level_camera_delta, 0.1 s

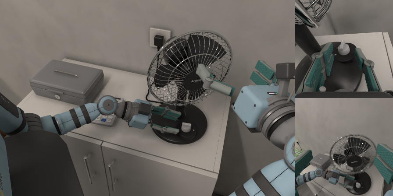R 164 316 432, -27 7 96, 95 20 25, 120. L 92 673 611, 94 35 0, -9 23 -97, 46. Camera 743, 0 68 74, 100 -1 0

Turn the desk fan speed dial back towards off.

R500500500500500500500 L525507500499508498495
